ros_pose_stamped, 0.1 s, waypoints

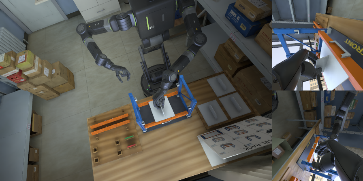R 335 -364 177, 76 0 -65, 1 100 1, 31, tips 15 24 125, 24 70 126, 6 69 125, -10 40 66, -22 39 59. L 607 -187 121, 75 -6 -66, 4 100 -4, 4, tips 15 -37 125, 24 -56 126, 7 -56 125, -10 -43 56, -22 -41 51. Base. Camera 931 -272 1069, -47 -4 -88, 28 94 -19
right_pose: {position: {x: 0.3347, y: -0.3644, z: 0.1767}, orientation: {x: 0.004, y: 0.907, z: 0.001, w: 0.421}}
right_gripper: {position: 0.0311}
right_thumb: {thumb_x: 0.0155, thumb_y: 0.0235, thumb_z: 0.1249}
right_index: {index_x: 0.0237, index_y: 0.0698, index_z: 0.1259}
right_middle: {middle_x: 0.0063, middle_y: 0.0695, middle_z: 0.1249}
right_ring: {ring_x: -0.0101, ring_y: 0.0399, ring_z: 0.0661}
right_little: {little_x: -0.0217, little_y: 0.0387, little_z: 0.0595}
left_pose: {position: {x: 0.6072, y: -0.1872, z: 0.1213}, orientation: {x: 0.007, y: 0.910, z: -0.027, w: 0.413}}
left_gripper: {position: 0.0042}
left_thumb: {thumb_x: 0.0153, thumb_y: -0.0366, thumb_z: 0.1246}
left_index: {index_x: 0.0241, index_y: -0.0557, index_z: 0.1256}
left_middle: {middle_x: 0.0065, middle_y: -0.0560, middle_z: 0.1255}
left_ring: {ring_x: -0.0101, ring_y: -0.0431, ring_z: 0.0558}
left_little: {little_x: -0.0218, little_y: -0.0415, little_z: 0.0513}
base: {forward: 0.0000, left: 0.0000, turn_left: 0.000}

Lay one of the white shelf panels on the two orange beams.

right_pose: {position: {x: 0.3345, y: -0.3640, z: 0.1769}, orientation: {x: 0.008, y: 0.908, z: 0.000, w: 0.418}}
right_gripper: {position: 0.0318}
right_thumb: {thumb_x: 0.0156, thumb_y: 0.0234, thumb_z: 0.1249}
right_index: {index_x: 0.0236, index_y: 0.0703, index_z: 0.1259}
right_ring: {ring_x: -0.0102, ring_y: 0.0399, ring_z: 0.0660}
right_little: {little_x: -0.0212, little_y: 0.0392, little_z: 0.0592}
left_pose: {position: {x: 0.6073, y: -0.1861, z: 0.1200}, orientation: {x: 0.008, y: 0.912, z: -0.025, w: 0.409}}
left_gripper: {position: 0.0170}
left_thumb: {thumb_x: 0.0153, thumb_y: -0.0286, thumb_z: 0.1246}
left_index: {index_x: 0.0241, index_y: -0.0647, index_z: 0.1257}
left_middle: {middle_x: 0.0065, middle_y: -0.0640, middle_z: 0.1255}
left_ring: {ring_x: -0.0101, ring_y: -0.0411, ring_z: 0.0598}
left_little: {little_x: -0.0209, little_y: -0.0402, little_z: 0.0527}
base: {forward: 0.0001, left: -0.0002, turn_left: 0.000}
